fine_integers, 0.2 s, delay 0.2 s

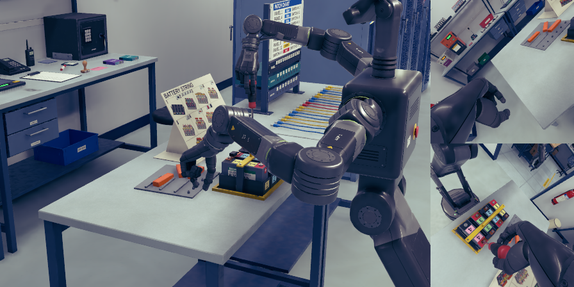R 505 -305 305, 5 -30 -95, -16 94 -30, 31, tips 15 22 125, 24 66 125, 6 70 126, -9 40 59, -21 40 54. L 366 371 201, 0 0 -100, -99 17 0, 6, tips 16 -32 124, 16 -62 126, 6 -43 74, -10 -40 66, -22 -39 59. Base. Camera -306 1658 792, 42 -85 -31, -90 -44 0
50528,-30483,30510,-2636,30648,-4761,3059,1522,2227,12454,2362,6593,12535,609,6979,12573,-945,4015,5938,-2091,3953,5400,36644,37124,20090,20263,-23951,2,600,1552,-3189,12395,1589,-6249,12572,620,-4329,7388,-983,-4038,6564,-2156,-3926,5949,0,0,0

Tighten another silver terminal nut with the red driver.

49368,-29420,30613,-2639,30635,-4813,1501,1534,3159,12281,2284,6269,12419,604,6255,12368,-1001,4070,5830,-2047,3993,5351,36650,37097,20097,20265,-23953,17,620,1537,-3173,12397,1579,-6238,12567,612,-4333,7403,-984,-4035,6559,-2111,-3939,5877,8,10,-2
